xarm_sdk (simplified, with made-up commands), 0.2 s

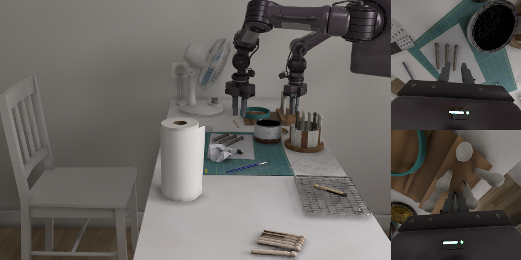R 519 -302 43, 1 1 -100, -23 -97 -1, 12. L 549 112 117, 0 0 -100, -100 4 0, 26. Base. Camera -503 1811 687, 57 -76 -31, -80 -60 0
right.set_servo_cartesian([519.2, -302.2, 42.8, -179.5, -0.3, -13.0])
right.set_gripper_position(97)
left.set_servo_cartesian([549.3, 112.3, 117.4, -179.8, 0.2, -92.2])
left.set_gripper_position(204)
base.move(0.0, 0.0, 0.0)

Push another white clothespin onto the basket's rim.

right.set_servo_cartesian([518.6, -301.9, 48.6, -179.5, 0.0, -12.9])
right.set_gripper_position(0)
left.set_servo_cartesian([549.6, 112.1, 117.3, -179.8, 0.1, -92.2])
base.move(0.2, 0.1, 0.0)
